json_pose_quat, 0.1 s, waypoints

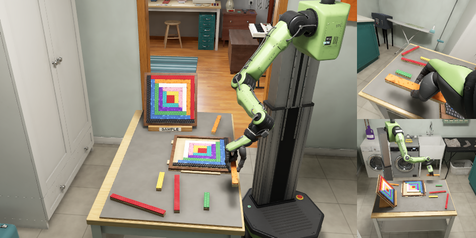R 412 -550 127, 32 -11 -94, -35 -94 -1, 7, tips 15 32 124, 15 63 125, 7 45 62, -10 43 56. Base. Camera 1429 -1038 946, -86 22 -47, 24 97 0
{"arm": {"position": [0.412, -0.550, 0.127], "rotation": [0.026, 0.969, -0.174, 0.172], "gripper": 0.007, "thumb": [0.015, 0.032, 0.124], "index": [0.015, 0.063, 0.125], "middle": [0.007, 0.045, 0.062], "ring": [-0.010, 0.043, 0.056]}, "base": [0.000, 0.000, 0.000]}

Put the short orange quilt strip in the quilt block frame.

{"arm": {"position": [0.412, -0.550, 0.128], "rotation": [0.031, 0.969, -0.174, 0.171], "gripper": 0.000, "thumb": [0.017, 0.049, 0.118], "index": [0.018, 0.046, 0.119]}, "base": [-0.004, 0.000, -0.052]}
